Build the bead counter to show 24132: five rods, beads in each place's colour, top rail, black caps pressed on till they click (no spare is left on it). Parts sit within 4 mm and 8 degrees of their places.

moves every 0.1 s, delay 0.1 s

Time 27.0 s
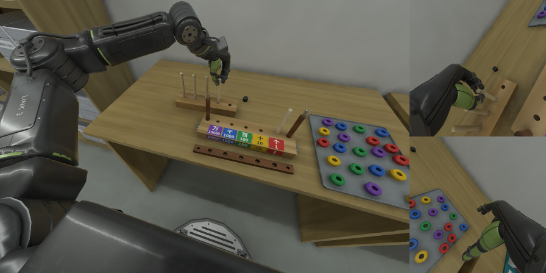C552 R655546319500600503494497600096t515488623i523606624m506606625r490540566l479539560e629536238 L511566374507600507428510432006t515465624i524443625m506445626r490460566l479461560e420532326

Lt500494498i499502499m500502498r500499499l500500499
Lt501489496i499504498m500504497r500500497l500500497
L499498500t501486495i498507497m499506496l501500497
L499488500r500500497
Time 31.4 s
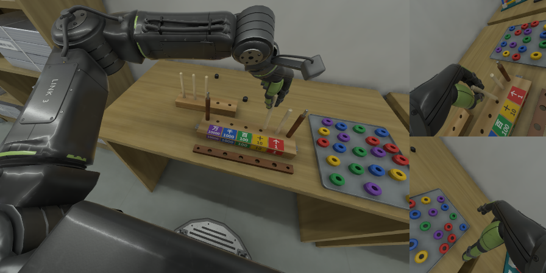C552 R655546319500600503494497600096t515488623i523606624m506606625r490540566l479539560e629535238 L547562336512599503422511438002t515462624i524443625m506449625r490457556l478458551e445522328

L500513500
L500514499
L498515499500500500500
L498513499
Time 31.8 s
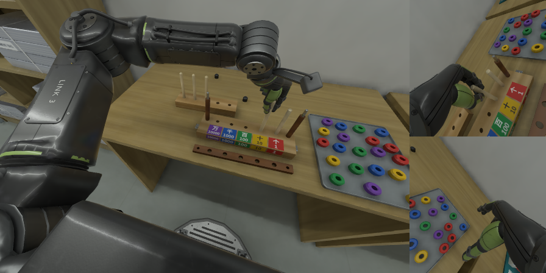C552 R655546319500600503494497600096t515488623i523606624m506606625r490540566l479539560e628535238 L547568336506600505422508438002t515462624i524443625m506449625r490457556l478458551e447523329

L499508499
hold
hold
Lt503490497i498510497m500501500
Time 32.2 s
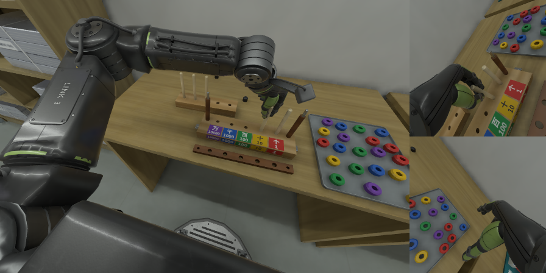C552 R655546319500600503494497600096t515488623i523606624m506606625r490540566l479539560e629535238 L547571336506600506422509438002t515462624i524443625m506449625r490457556l478458551e448525329

Lt503492497i498508497
L499499500t501497499i499503499m500501500
Lt500501500i500499500m500498500
Lt500503500i500497500m500496500
L498497499t500505500i500495500m500494500
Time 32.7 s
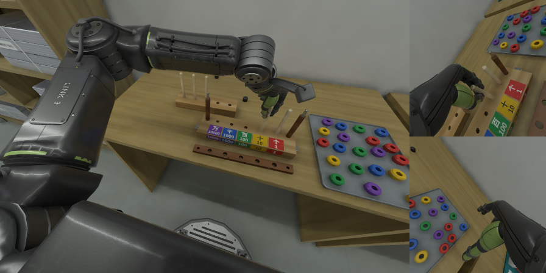C552 R655546319500600503494497600096t515488623i523606624m506606625r490540566l479539560e629535238 L547571336506600505422508438003t514463624i524442626m506449625r490457556l478458551e448525329

L498487499t500510500i500492499m500486500r500502504l500502504
L498474500t501506500i500495499l500501503e501485495
L496463503i500498500m500493500r500502506l501502506
L492458506l501500503
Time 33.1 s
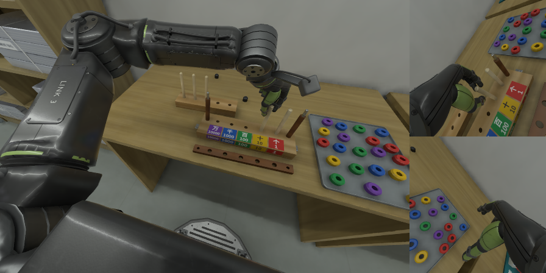C552 R655546319500600503494497600096t515488623i523606624m506606625r490540566l479539560e629535238 L546566336506600505422508438021t515471624i524435625m506436625r490459559l478460553e447522328

L479469517500499500500r500500504l500500503
L466485528500498500500r500500502l500500502
L460495533500498500500t500500501r500500502e466506499
L460499533500498500500r500500502e467507498
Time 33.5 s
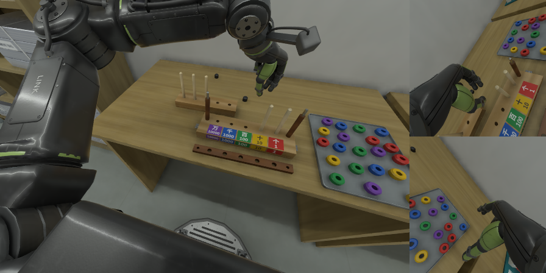C552 R655546319499600503494497600096t515488623i523606624m506606625r490540566l479539560e628535238 L538553344506600506422508437022t515471624i524435625m506434625r490459564l478460558e439519327

L460500533501497499500l500500501e469509497
L461500533501497499500
L460500533500498500500
L460500533500498500500l501501501
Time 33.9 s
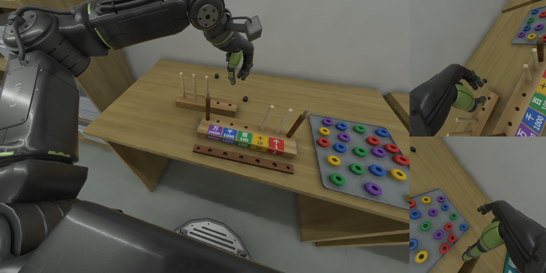C552 R655546319500600503494497600096t515488623i523606624m506606625r490540566l479539560e629535238 L521553358507600506425510435022t515472625i524435625m506434625r490459566l478460559e425523326

L461500532501498500500
L464500530501498500500e483506495
L471500523500498500500
L479499516
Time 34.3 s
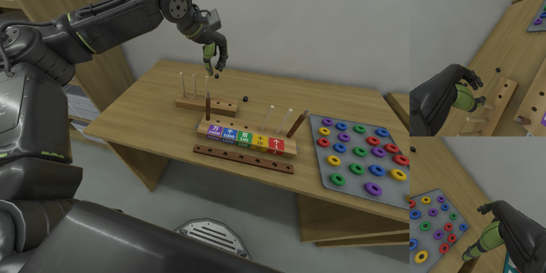C552 R655546319500600503494497600096t515488623i523606624m506606625r490540566l479539560e629535238 L505554373507600507427510433022t515472625i524435625m506434625r490459566l479461560e416527323

L489500508
L496499502
hold
hold
L499507499
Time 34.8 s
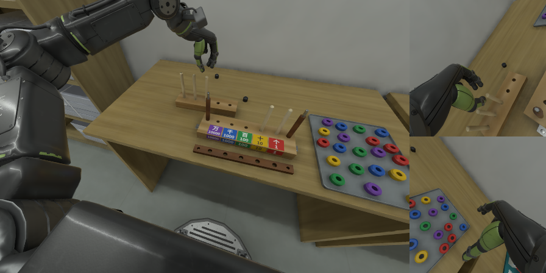C552 R655546319500600503494497600096t515488623i523606624m506606625r490540566l479539560e629536238 L500554377507600507427510432022t515472625i524435625m506434625r490459566l479461560e414528323

L499515499
L499519499
L499519499
L499518499
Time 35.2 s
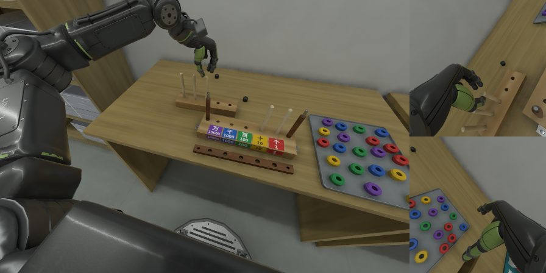C552 R655546319500600503494497600096t515488623i523606624m506606625r490540566l479539560e629536238 L500560377507600507427510432022t515471625i524435625m506434625r490459566l479461560e413531323

L499514499t500494500i500505500m500504501
L499507499
Lt500494500i500505500m500505500
Lt500495500i500505500m500506500
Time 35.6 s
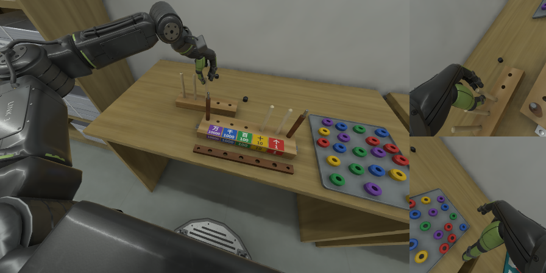C552 R655546319500600503494497600096t515488623i523606624m506606625r490540566l479539560e629536238 L500566377507600507427510432015t515467625i524438626m506437626r490459566l479461560e412534323

Lt500495500i500505500m500506500
Lt500495500i500506500m500506500
Lt500499499i500506499m500501499
Lt500493498i499503499m500503498l500500499
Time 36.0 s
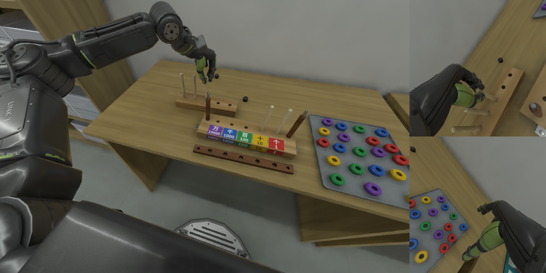C552 R655546319500600503494497600096t515488623i523606624m506606625r490540566l479539560e629536238 L500566377507600507427510432005t515463625i524444626m506443626r490459566l479461560e412534323

Lt501487495i499503498m500505497r500500497l500500498
Lt501485495i498504498m500506497l501500497
Lt501489496i499504498r500500497
L499497499i499505498r500500497l501499497
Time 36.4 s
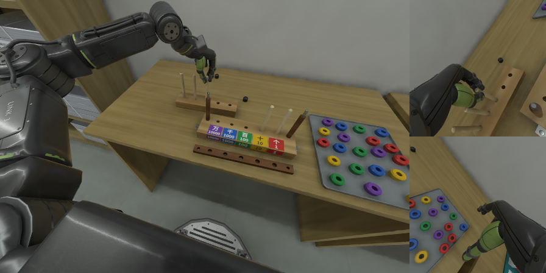C552 R655546319500600503494497600096t515488623i523606624m506606625r490540566l479539560e629536238 L500566377507600507427510432003t515461624i524444625m506443625r490459564l479461558e412534323

L499488499r500500497
L500477498r500500497l500500498e503488499
L504469493t501489496r500500497l500500498e506484499
L511468486500501500500l500500498e509484500
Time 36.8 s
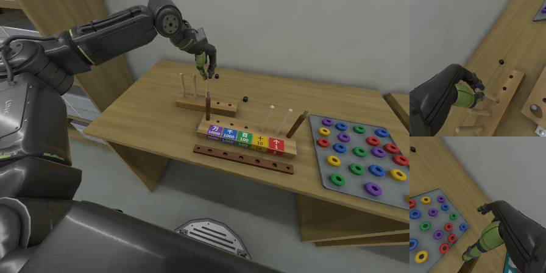C552 R655546319500600503494497600096t515488623i523606624m506606625r490540566l479539560e629536238 L500561377507600507427510432003t516461624i524445625m506443625r490459560l479461555e413531323

L521480476i498505498r500499497l500499498e511488502
L529495468500502500500t500488496e512491503
L533502464500503500500m500507497l500499499e515493504
L533503463500503499500i499506498r499499499l500499499e517492504
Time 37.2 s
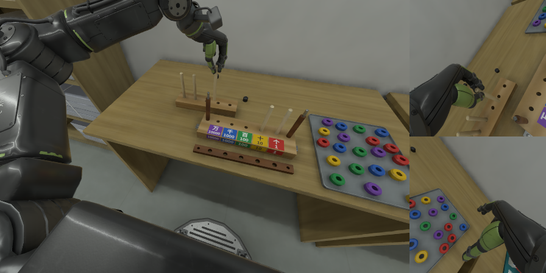C552 R655546319500600503494497600096t515488623i523606624m506606625r490540566l479539560e629535238 L509553367507600507426510433002t516461624i524444625m506443625r490459557l479460552e417525323

L532503463500503499500e519494505
L532502463500503500500e523493505
L531502465499503500500e526493505
L529502467t501487496m499507497r500499499l500499500e525493504
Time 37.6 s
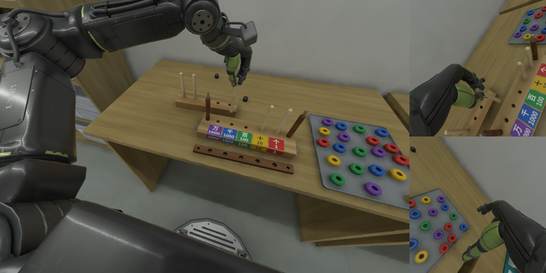C552 R655546319500600503494497600096t515488623i523606624m506606625r490540566l479539560e629535238 L524554351507599507423510437002t516461624i524445625m507443625r490458556l478459551e426522325

L522501474500501499500t501487495e520493502
L515501482i498506498
L507500490t500487495
hold
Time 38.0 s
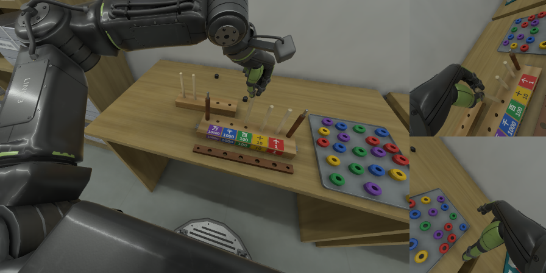C552 R655546319500600503494497600096t515488623i523606624m506606625r490540566l479539560e629535238 L534556340508599506422510438002t516461624i524445625m506443625r490457556l478458551e434519327

L498498500500501500500
L498499500
hold
hold
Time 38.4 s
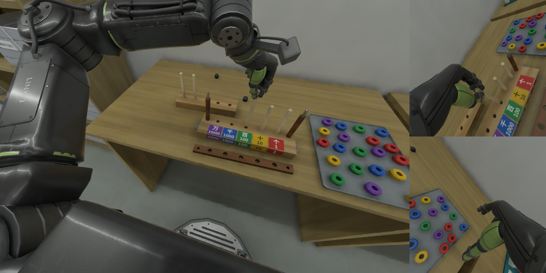C552 R655546319500600503494497600096t515488623i523606624m506606625r490540566l479539560e629535238 L535556339508600506422510439002t516461624i524444625m506443625r490457556l478458551e435519327

hold
L498504498502500499500
L498509497
L498511497502500499500
L499511498
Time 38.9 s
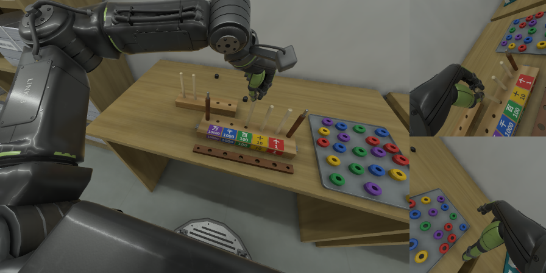C552 R655546319500600503494497600096t515488623i523606624m506606625r490540566l479539560e629535238 L534558339508599508422512439002t516461624i524444625m506443625r490457556l478458551e434520327

L499512498
L498512499
L498511499
L499509499
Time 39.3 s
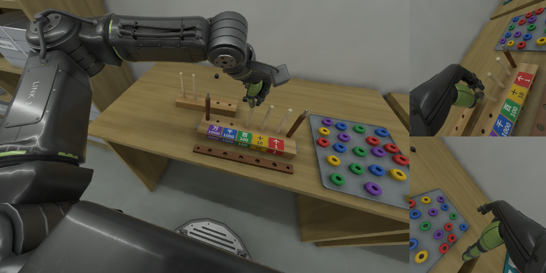C552 R655546319500600503494497600096t515488623i523606624m506606625r490540566l479539560e629535238 L534563339509599509422513439002t516461624i524444625m506443625r490457556l478458551e434523328

L499505499
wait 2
L499499500t500491497i499505498m500506498
Lt500497499i500502499m500502499
Lt500501500i500499500m500499500
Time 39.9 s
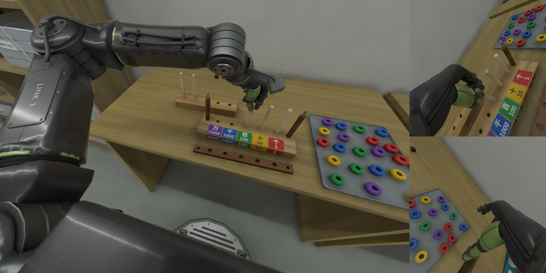C552 R655546319500600503494497600096t515488623i523606624m506606625r490540566l479539560e629535238 L534566339509599509422513439002t516461624i524444625m506443626r490457556l478458551e434524328

L499497499t500503500i500496500m500497500
L499488499t500505500i500495500m500495500
L498477501t500509500i500491500m500491500r500502504l501502503
L491470507i500493500m500494500r500501504l500501503e493486494
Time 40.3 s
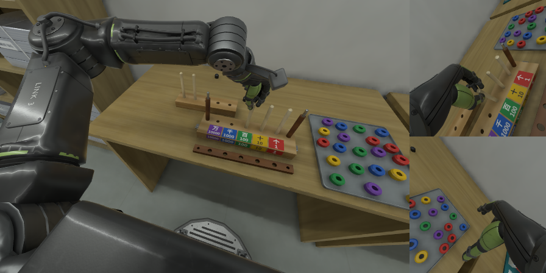C552 R655546319500600503494497600096t515488623i523606624m506606625r490540566l479539560e629535238 L534563339509599509422513439011t516466624i524440625m506439625r490457556l478458551e434524328

L482470514500499500500i500496500r500502507l500501504
L472480523
L465493530499498500500m500501500r500500504
L462500532499498500500r500500502l500500502
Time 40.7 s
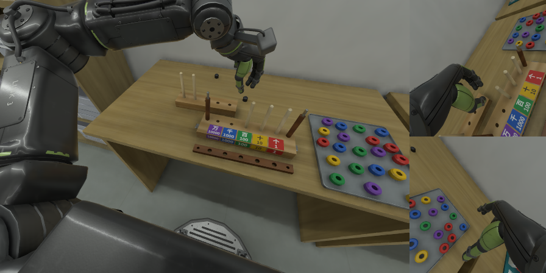C552 R655546319500600503494497600096t515488623i523606624m506606625r490540566l479539560e629535238 L526553347509599509423513438023t516472624i524434625m506434626r490460563l478460556e428520326

L462500532499498500500r500500502
L463500531499497501500r500500502e477507493
L463500532500497501500l501500501e479506493
L463499532500498500500e481507493
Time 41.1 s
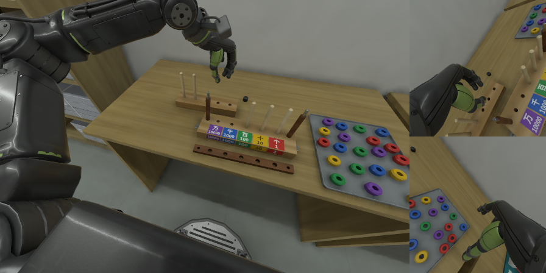C552 R655546319500600503494497600096t515488623i523606624m506606625r490540566l479539560e629535238 L510553361508599508425511435022t516472624i524434625m506435626r490460566l478460557e416525323

L463500531499498500500
L463500530500498501500l500501501
L466500528500498500500
L473500522
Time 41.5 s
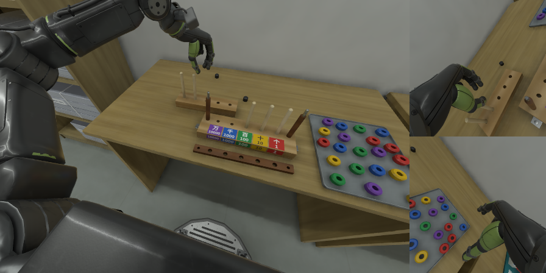C552 R655546319500600503494497600096t515488623i523606624m506606625r490540566l479539560e629535238 L494553375508599507427510433022t516472624i524434625m506435626r490459566l478460558e409528320

L482499515500499500500l501500501
L490499507
hold
L499499500
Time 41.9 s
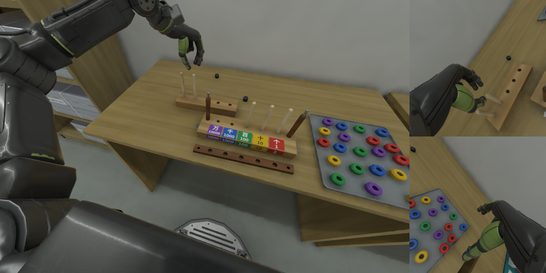C552 R655546319500600503494497600096t515488623i523606624m506606625r490540566l479539560e629535238 L488554380508599507427510432022t516472624i524434625m506435626r490459566l479460559e407530319

hold
L499501499
L499507499
L499514499
L499518499
